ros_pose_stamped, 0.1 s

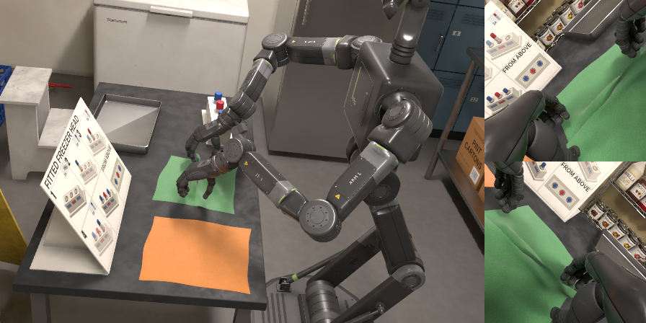R 500 -101 31, 4 1 -100, 98 19 5, 44, tips 15 17 124, 21 76 125, 4 76 125, -12 77 122, -28 78 109. L 516 97 37, 4 -1 -100, -96 27 -4, 44, tips 15 -17 124, 21 -76 125, 4 -76 125, -13 -77 122, -27 -79 109. Base. Camera 566 1407 1033, -11 -83 -55, -99 4 14
right_pose: {position: {x: 0.5004, y: -0.1010, z: 0.0306}, orientation: {x: 0.636, y: 0.771, z: 0.019, w: 0.013}}
right_gripper: {position: 0.0444}
right_thumb: {thumb_x: 0.0151, thumb_y: 0.0170, thumb_z: 0.1242}
right_index: {index_x: 0.0213, index_y: 0.0765, index_z: 0.1255}
right_middle: {middle_x: 0.0037, middle_y: 0.0764, middle_z: 0.1252}
right_ring: {ring_x: -0.0123, ring_y: 0.0767, ring_z: 0.1215}
right_little: {little_x: -0.0279, little_y: 0.0783, little_z: 0.1093}
left_pose: {position: {x: 0.5156, y: 0.0973, z: 0.0374}, orientation: {x: -0.605, y: 0.796, z: -0.015, w: 0.012}}
left_gripper: {position: 0.0441}
left_thumb: {thumb_x: 0.0147, thumb_y: -0.0171, thumb_z: 0.1243}
left_index: {index_x: 0.0209, index_y: -0.0761, index_z: 0.1249}
left_middle: {middle_x: 0.0043, middle_y: -0.0761, middle_z: 0.1251}
left_ring: {ring_x: -0.0126, ring_y: -0.0767, ring_z: 0.1216}
left_little: {little_x: -0.0274, little_y: -0.0791, little_z: 0.1090}
base: {forward: 0.0000, left: 0.0000, turn_left: 0.000}

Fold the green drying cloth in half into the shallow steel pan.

right_pose: {position: {x: 0.4984, y: -0.1014, z: 0.0301}, orientation: {x: 0.639, y: 0.769, z: 0.012, w: 0.008}}
right_gripper: {position: 0.0442}
right_thumb: {thumb_x: 0.0152, thumb_y: 0.0178, thumb_z: 0.1242}
right_index: {index_x: 0.0214, index_y: 0.0768, index_z: 0.1248}
right_middle: {middle_x: 0.0037, middle_y: 0.0765, middle_z: 0.1252}
right_ring: {ring_x: -0.0122, ring_y: 0.0767, ring_z: 0.1215}
right_little: {little_x: -0.0278, little_y: 0.0785, little_z: 0.1093}
left_pose: {position: {x: 0.5159, y: 0.0963, z: 0.0369}, orientation: {x: -0.604, y: 0.797, z: -0.016, w: 0.012}}
left_thumb: {thumb_x: 0.0145, thumb_y: -0.0172, thumb_z: 0.1243}
left_index: {index_x: 0.0209, index_y: -0.0766, index_z: 0.1254}
left_middle: {middle_x: 0.0043, middle_y: -0.0764, middle_z: 0.1255}
left_ring: {ring_x: -0.0126, ring_y: -0.0762, ring_z: 0.1218}
left_little: {little_x: -0.0273, little_y: -0.0792, little_z: 0.1090}
base: {forward: 0.0000, left: -0.0001, turn_left: 0.000}
